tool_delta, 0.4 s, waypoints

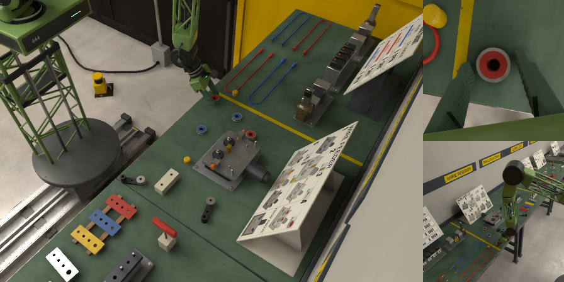R 25 1030 1072, 49 86 -13, -25 0 -97, 52. Base. Camera 1040, 1 77 63, 100 -1 0

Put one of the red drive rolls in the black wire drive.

R500500500500500500461
